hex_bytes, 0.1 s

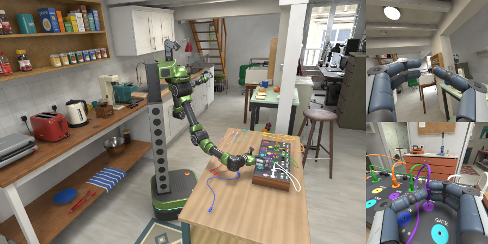R 491 772 1154, 99 8 -7, -6 -9 -99, 2, tips 0 -7 126, 12 11 130, -12 11 130. L 259 429 2327, 58 -51 63, 80 22 -56, 21, tips 0 20 130, 12 -18 131, -12 -18 131. Base. Camera 877, -2 39 92, 100 5 0

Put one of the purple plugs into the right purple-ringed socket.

7E58037F47FD81F7FEFFF800800800800800800800800800800800800800800800D5D800800800800800800800800800800800800
